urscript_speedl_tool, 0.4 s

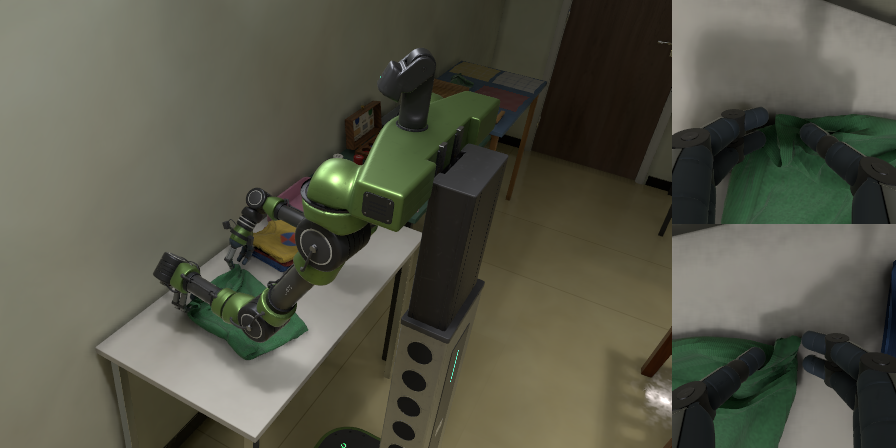R -236 1286 1664, -14 99 4, 56 5 83, 31, tips 0 -25 145, 12 23 146, -12 23 146. L -358 1286 1454, -5 98 19, 39 -16 91, 28, tips 0 23 145, 12 -22 146, -12 -23 147. Base. Camera 1328, 4 55 83, 100 -8 0

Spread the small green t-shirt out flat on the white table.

speedl(in_tool([0.003, -0.001, -0.020, 0.00, 0.00, 0.00]), a=5) # right
rq_move(194) # right
set_thumb([0.000, 0.002, 0.000]) # right
set_index([0.000, -0.002, 0.000]) # right
set_middle([0.000, 0.000, 0.000]) # right
speedl(in_tool([0.003, 0.000, -0.016, 0.01, 0.01, -0.01]), a=5) # left
rq_move(194) # left
set_thumb([0.000, 0.000, 0.000]) # left
set_index([0.000, 0.000, 0.000]) # left
set_middle([0.000, 0.000, 0.000]) # left
set_base([0.000, 0.000, 0.000])
